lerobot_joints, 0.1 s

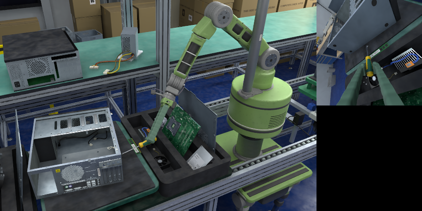R joints -85 46 107 117 26 88, 10 731 919, -34 62 -71, 80 -21 -56, 28. Torso joints 23. Camera -1045 1199 1846, 76 -37 -53, -44 -90 0
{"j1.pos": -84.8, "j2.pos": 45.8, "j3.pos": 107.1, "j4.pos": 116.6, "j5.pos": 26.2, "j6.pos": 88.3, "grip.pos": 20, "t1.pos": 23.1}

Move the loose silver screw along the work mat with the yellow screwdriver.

{"j1.pos": -85.0, "j2.pos": 45.3, "j3.pos": 107.6, "j4.pos": 118.5, "j5.pos": 24.9, "j6.pos": 86.9, "grip.pos": 0, "t1.pos": 23.1}
